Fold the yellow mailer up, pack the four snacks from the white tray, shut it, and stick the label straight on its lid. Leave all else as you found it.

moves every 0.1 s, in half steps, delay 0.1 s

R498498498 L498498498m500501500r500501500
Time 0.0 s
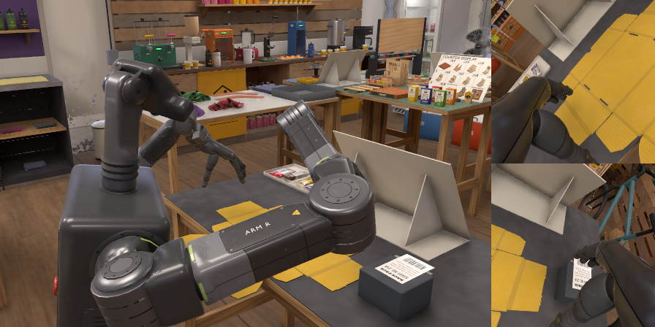C519 R549606491500600500596500528096t515488623i521606624m504606625r487607622l472604602e534575406 L480623568500600500404500472096t515512623i521394624m504394625r487393622l472396602e398626565

L517504487500510500500t500497501i500502501r500502500l500501501
L544516472500526500500t500492502i500504501m500502500
L565522459500536500500t500497501i500502500m500501500
L571526457500540500500t500502500i500499500
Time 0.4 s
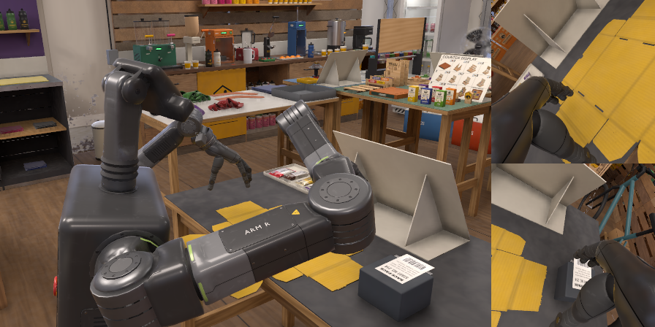C519 R549606491500600500596500528096t515488623i521606624m504606625r487607622l472604602e534575407 L485626564500600500401500483096t515507625i521398625m504395625r488395622l472397603e399624566

L572526455500542498500
L571526457500542498500
L569524456500542498500
L569524456498540498500
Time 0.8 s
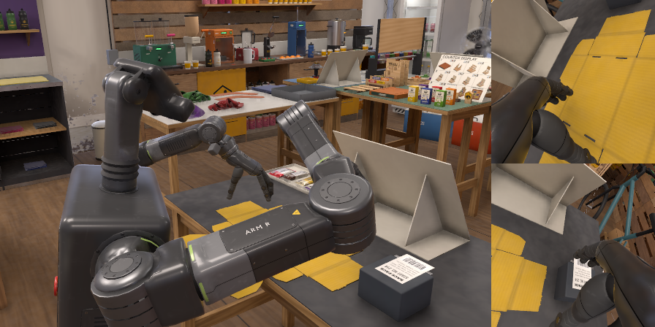C519 R549606491500600500596500528096t515488623i521606624m504606625r487607622l472604602e534575407 L500632555499600500401499513096t515510624i521396625m504395625r487395622l472397603e403609572

L569526458498540498500e558352507
L569530458500540498500
L567540460498538498500
L558550464499532496500
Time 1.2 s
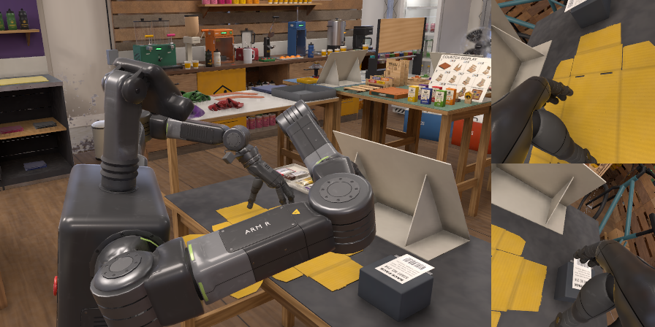C519 R549606491500600500596500529096t515488623i521606624m504606625r487607622l472604602e534575407 L515638547498600501409498540096t515511624i521396625m504395625r487395622l472397603e416579573

L539566475499520496500
L517578487498510498500
L503568494
L498542498
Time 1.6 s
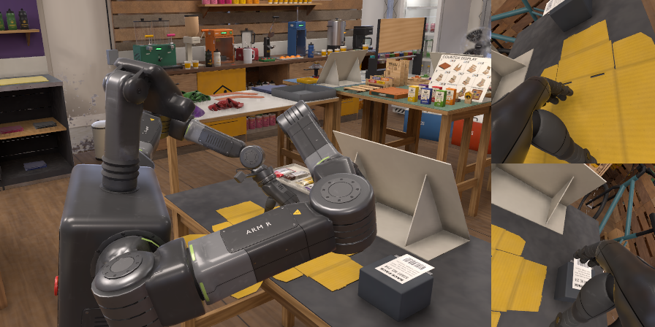C519 R549606491500600500596500528096t515488623i521606624m504606625r487607622l472604602e534575407 L522653543499600500415499552096t515511624i521396625m504395625r487395622l472397603e431575573

L498522498
L499516496
L499512496
L498508498502500500500
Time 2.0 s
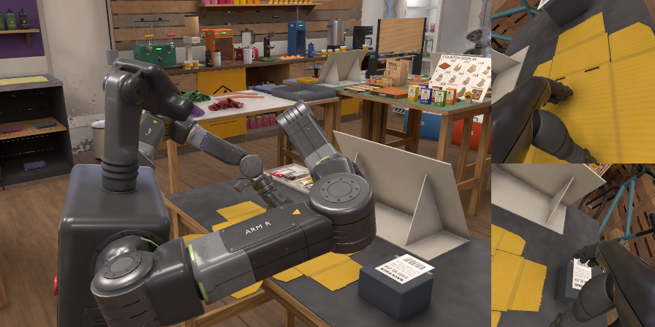C519 R548606491500600500596500529096t515488623i521606624m504606625r487607622l472604602e534575407 L522657543501600499414501552096t515511624i521396625m504397625r487395622l472397603e433577573

hold
hold
L482506511501488504500
L465506524501476504500m499498501
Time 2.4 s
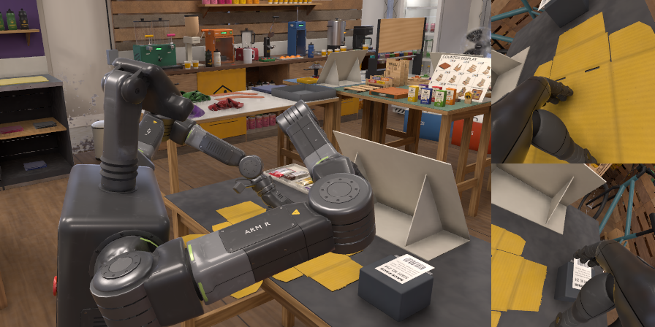C519 R549606491500600500596500528096t515488623i521606624m504606625r487607622l472604602e534575407 L522658543502600500414502551096t515511623i521396625m505396625r487395622l472397603e433577573

L456506530501468504500
L454506530501468504500m498505502
L454506530499468504500m499507502
L455506532499468504500m499508502
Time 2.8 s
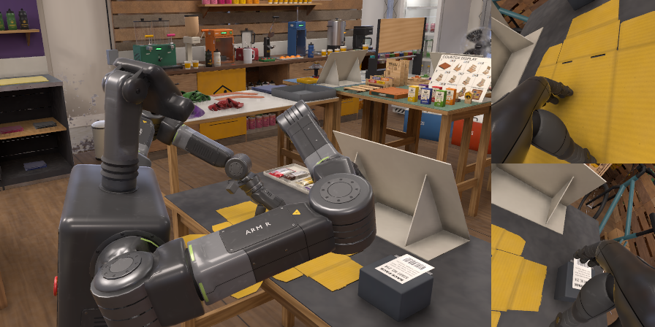C519 R549606491500600500596500528096t515488623i521606624m504606625r487607622l472604602e534575407 L514658549502600500405502532096t515510624i521396625m504390625r487395622l472397603e424577573

L457506533501468504500m499509502e441522499
L458508531501468504500m499509501e456504494
L458508531501468504500m499509501
L455508534501466504500
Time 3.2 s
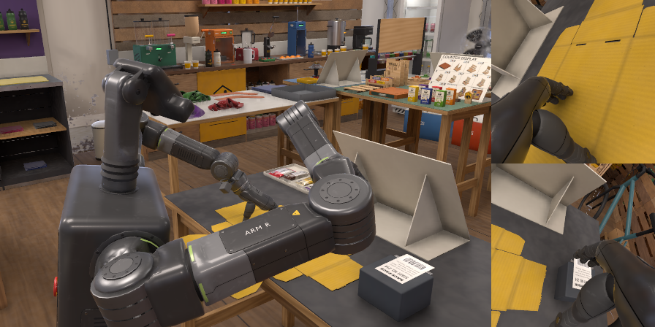C519 R549606491500600500596500528096t515488623i521606624m504606625r487607622l472604602e534575407 L507658556502600499401502511096t515509624i521396625m504394625r487395622l472397603e412582573

L453508534501466506500t499502499m499507501
L452508536501468506500
L454508536499468504500t499503499
L456508537499466504500
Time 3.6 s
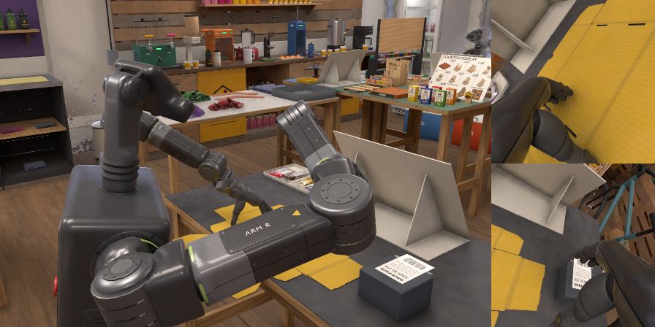C519 R549606491500600500596500528096t515488623i521606624m504606625r487607622l472604602e534575407 L499658563502600500401502488096t515510623i521396625m504396625r487395622l472397603e406573570

L458508537499466506500
L458508539501466506500
L460508539501466506500m499504501
L460508539499466504500t499499500m498504502
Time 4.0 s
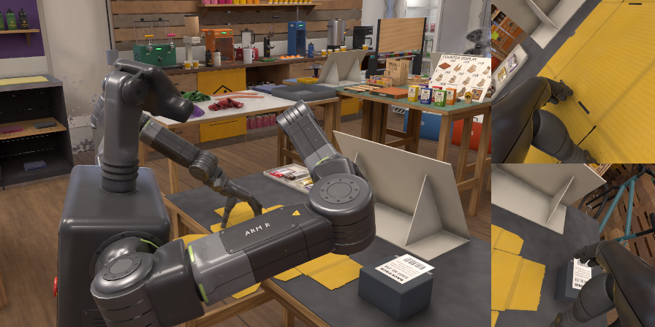C519 R549606491500600500596500528096t515488623i521606624m504606625r487607622l472604602e534575407 L492658570502600501406502466096t515512623i521396625m505397625r487395622l472397603e401569567

L460508541499466504500
L459508543499466506500
L461508544499466506500t499499499m498504501
L461508544497466506500
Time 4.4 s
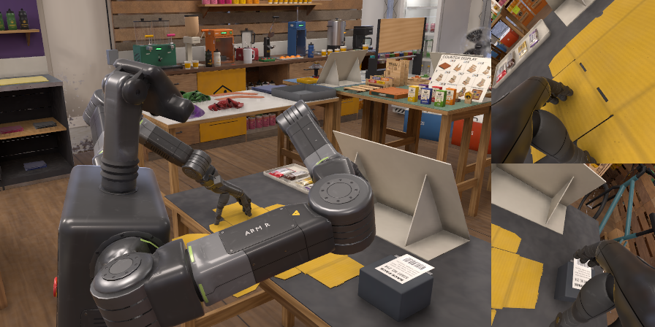C519 R548606491500600500596500528096t515488623i521606624m504606625r487607622l472604602e534575407 L485658579502600501415502447096t514511623i521396625m505396625r487395622l472397603e397567565

L464508542497466504500t501499500m497504501
L463508544497466504500t501500501m497503501
L463508544499466506500
L465508546497466506500m497502501
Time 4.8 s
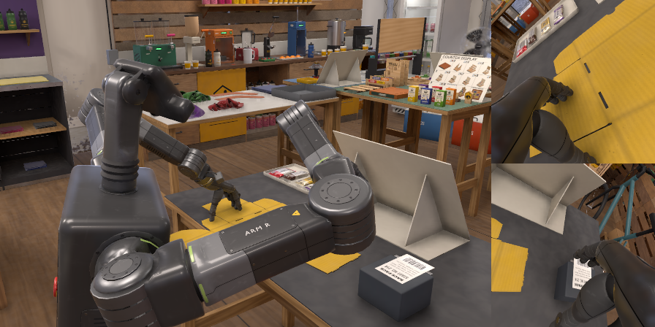C519 R548606491500600500596500528096t515488623i521606624m504606625r487607622l472604602e534575407 L478658588502600501429502429096t515511623i521396625m504397625r487395622l472397603e395566563

L465508544497466504500
L467508543497466504500
L476508528497478504500m498501501
hold
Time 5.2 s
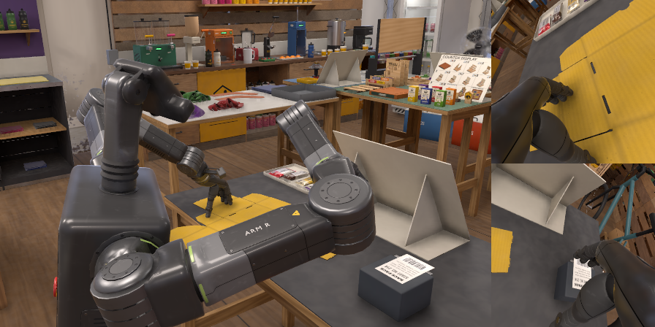C519 R548606491500600500596500528096t515488623i521606624m504606625r487607622l472604602e534575407 L473658596502600501446502416096t515511623i521396625m504398625r487395622l472397603e394566563

Lm498500501
L494508499497496504500
Lm497499501
hold
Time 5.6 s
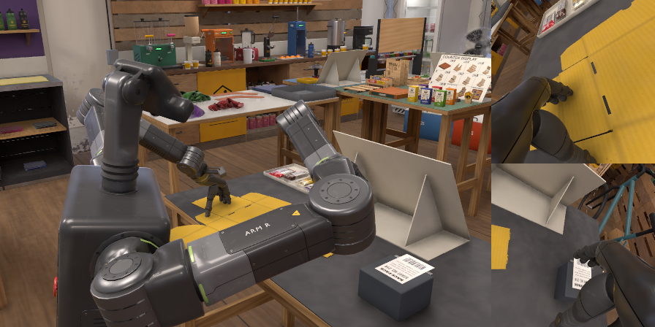C519 R549606491500600500596500528096t515488623i521606624m504606625r487607622l472604602e534575407 L472658597501600502447502415096t515510623i521396625m504397626r487395622l472397603e394566563

L496484499t500491501i500507500m499505500r500506500l500502501
L496442499t500485501i500513501m500511500r500511500l500507503
L506410491499506496500t500486500i500513500r500512500l500507503
L515410476500516488500t500489500i500512500m501511500r500512500
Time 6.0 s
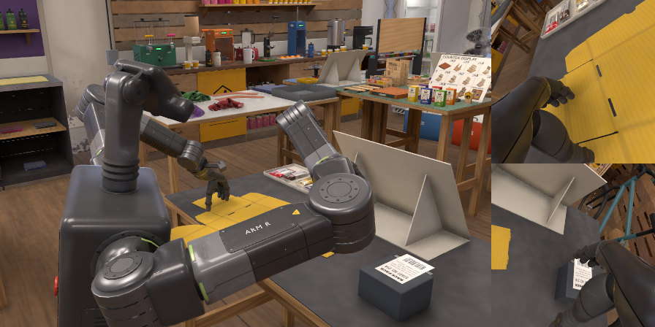C519 R548606492500600500596500529096t515488623i521606624m504606625r487607622l472604602e534575407 L472651597501600501448501415079t515499625i521406626m503405626r488404622l472402605e393563561

L522432468501524482500t500488500i500511500m500512500r500512500l501506503
L527456466502530480500t500492500i500512500m500512500r500512500l501510503
L529474467502532478500t500494500i500506500m500512500r500511500l501513502
L529480467502532478500t500497500i500505500m500506500r500505500l500513501
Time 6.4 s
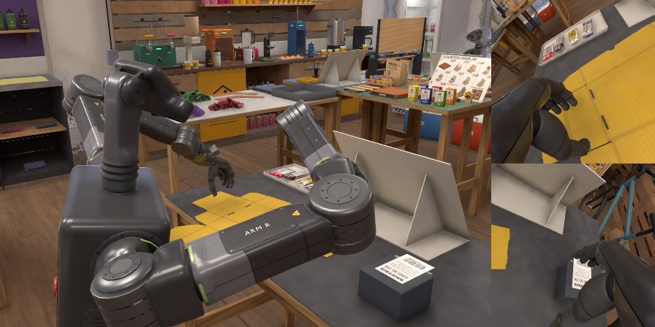C519 R549606491500600500596500528096t515488623i521606624m504606625r487607622l472604602e534575407 L478638591513599501433510426052t515487624i521421625m504419626r488419622l473412609e388556554

L527480466503530476500t500497500i500503500m500504500r500504500l500505500
L527480464503532476500t500497500l500504500
L529482463503532476500t500495499i500503499m500503499l500502500
L529484465502532478500t501482496i500511498m500506498
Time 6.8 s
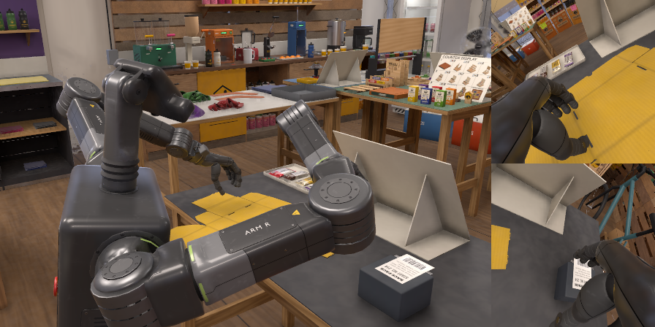C519 R548606491500600500596500528096t515488623i521606624m504606625r487607622l472604602e534575407 L484635584530596498421523443044t515483624i521424625m504424626r488424622l473421609e385557553

L529488465502532478500t500498500i500502500m500501500
L529490467503530476500t500504501i500497501m500498501
L531492467501532476500
L529494467501532476500m500498500
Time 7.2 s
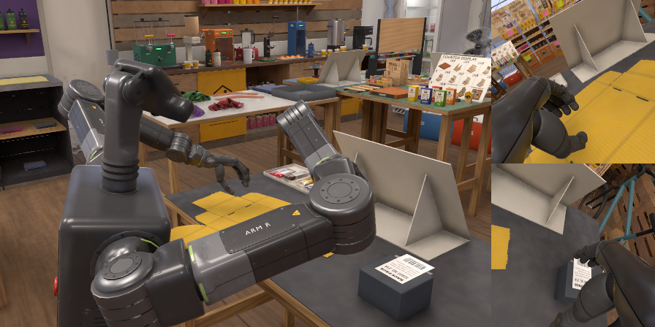C519 R549606491500600500596500528096t515488623i521606624m504606625r487607622l472604602e534575407 L491632577544589491415538462038t515479624i521427625m504426625r488424622l473422609e385559554

L529496465502532478500i500499500
L531498465503530476500
L531500467503530476500
L531500467503532476500
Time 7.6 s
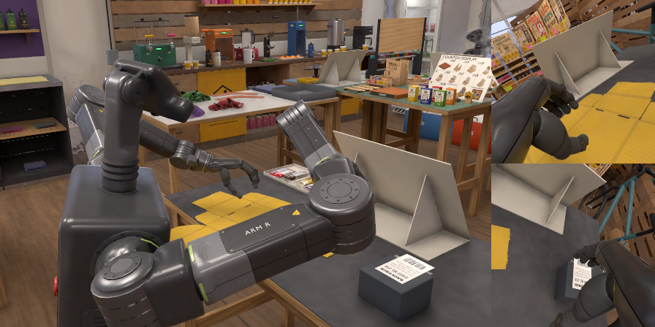C519 R549606491500600500596500528096t515488623i521606624m504606625r487607622l472604602e534575407 L498632570555582481416552482042t515481624i521425625m504425625r488424622l473422609e388563559

L531500467502532478500
L531500467502532478500
L531500467503532476500
L531500467503530476500
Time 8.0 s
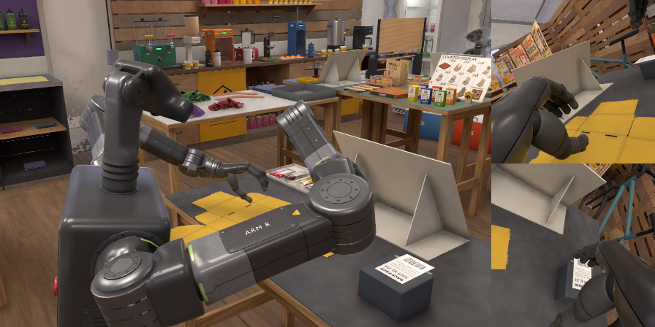C519 R549606491500600500596500528096t515488623i521606624m504606625r487607622l472604602e534575407 L505632563561572469424565502042t515481624i521425625m504425625r488424622l473422609e394571565

L531500467503530476500
L533498468502530478500
L533500468502532478500
L533500468503532476500
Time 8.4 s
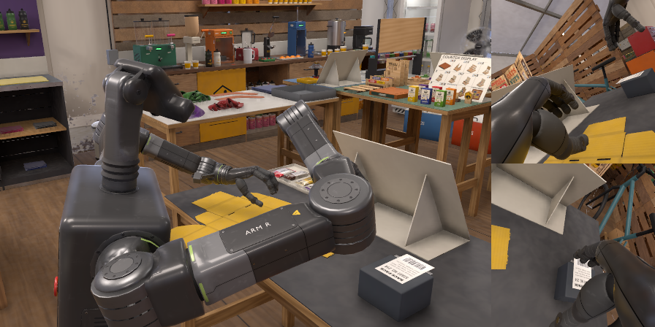C519 R549606491500600500596500528096t515488623i521606624m504606625r487607622l472604602e534575407 L512632557564563456438577519042t515481624i521425625m504425625r488424622l473422609e400584570

L531500467503532476500
L533498468503530476500
L526498472503524482500
L513498484
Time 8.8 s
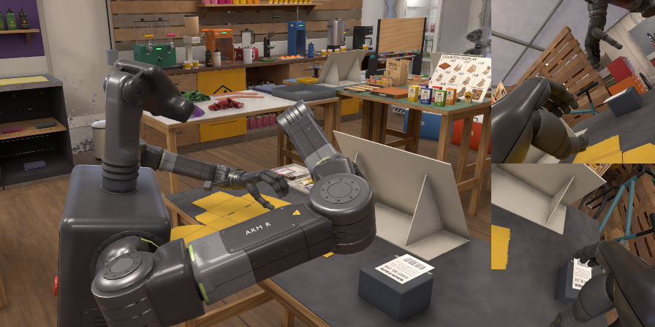C519 R549606491500600500596500528096t515488623i521606624m504606625r487607622l472604602e534575407 L518632550563553443458585532042t515481624i521425625m504425625r488424622l473422609e408601574

hold
L498496498500500500500
hold
L498498498
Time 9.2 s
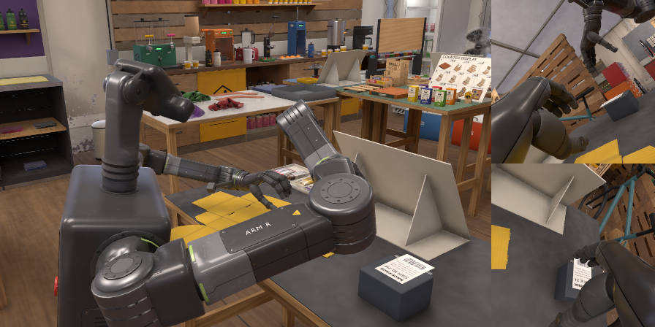C519 R548606491500600500596500528096t515488623i521606624m504606625r487607622l472604602e534575406 L519632549562552441460585534042t515481624i521425625m504425625r488424622l473422609e410606574

B499500501
B493503508
B482507521
B468511535
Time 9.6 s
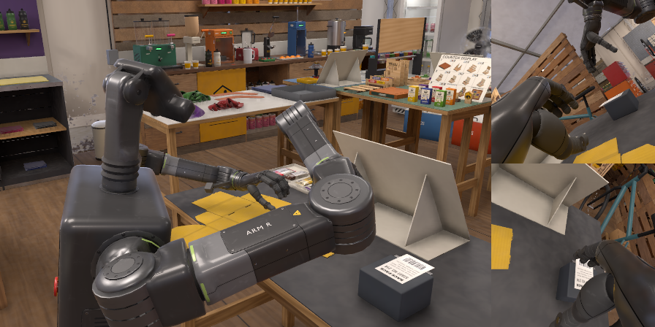C519 R547606493499600500595501530096t515488623i521606624m504606625r487607622l472604602e533575408 L516632550562552442459585533042t515481624i521425625m504425625r488424622l473422609e408606574

B457515547
B449518556
B444519562
B443518563
